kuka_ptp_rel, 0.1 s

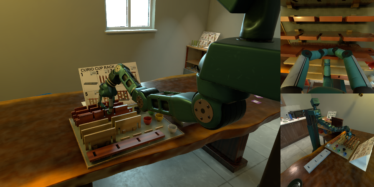R joints 11 65 45 37 -86 128, 703 -41 99, 1 7 -100, -68 -73 -6, 3, tips 0 -6 148, 6 4 148, -15 9 152. Torso joints 528. Base. Camera -115 448 605, 69 -61 -39, -66 -75 2

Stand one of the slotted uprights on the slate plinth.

PTP_REL {A1 -0.07, A2 1.70, A3 0.47, A4 0.00, A5 -1.84, A6 0.79}
GRIP(25.6)
